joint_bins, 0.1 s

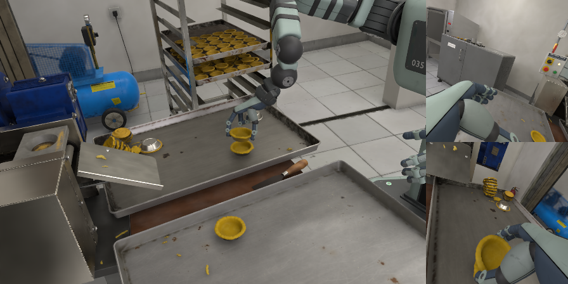R joints 117 38 47 117 66 34 48, 527 -254 76, 33 23 -91, 58 -82 0, 58, tips 13 7 105, 20 78 105, 5 76 106, -8 35 49. L joints 147 84 36 144 23 40 5, 480 209 257, 58 -73 -37, -79 -61 -4, 81, tips 13 10 103, 18 -89 104, 3 -89 105, -11 -90 102. Torso joints 473. Camera 956 505 606, -34 -77 -53, -88 46 -10

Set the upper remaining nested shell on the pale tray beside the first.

126 118 131 123 128 125 131 136 128 128 128 128 128 128 128 128 128 128 128 128 128 128 128 128 128 128 128 255 128 128 128 128 128 128 128 128 128 128 128 128 128
